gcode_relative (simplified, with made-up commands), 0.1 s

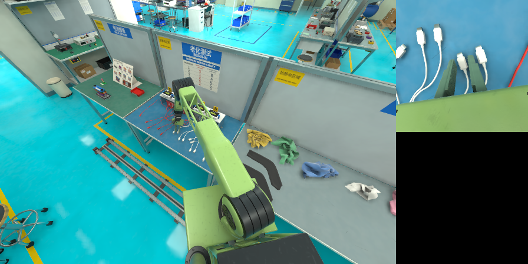R 875 247 14, -47 19 -87, 38 93 0, 26. Base. Head -10 52. Camera 14 182 1088, 61 -11 -79, -17 -99 0

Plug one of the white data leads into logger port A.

G91 G1 X0.2 Y-0.3 Z-1.9
